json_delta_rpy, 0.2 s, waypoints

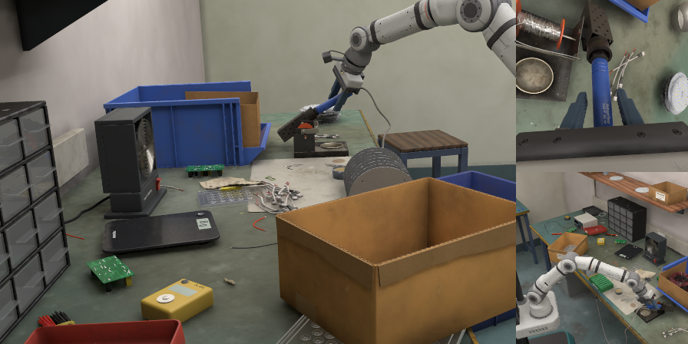R 715 -398 896, 48 -27 -84, 48 -72 50, 42. Camera 250 1390 1201, 36 -89 -27, -93 -36 -5

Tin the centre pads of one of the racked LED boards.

{"arm": {"position": {"x": 0.2, "y": 0.0, "z": -0.3}, "rotation": {"roll": 0.1, "pitch": 0.0, "yaw": 0.1}, "grip": 0.02}}
